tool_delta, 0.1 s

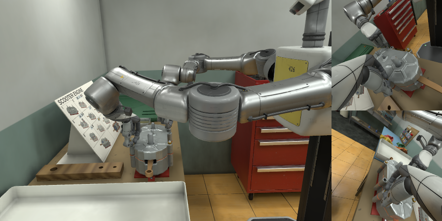R 0 350 895, 0 100 0, -31 0 -95, 0, tips 18 40 124, 20 62 123, 7 47 70, -11 45 62. L -131 351 744, 0 100 1, -42 1 -91, 0, tips 18 -42 123, 19 -65 124, 7 -47 69, -10 -45 62. Base. Camera 1243, -1 30 96, 100 4 0

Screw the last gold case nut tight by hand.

R500501502500500501500t500500499i500501500m500500502r500500501 L497496501499500501500t500501500i500499500m500500502r500500500 B500500500
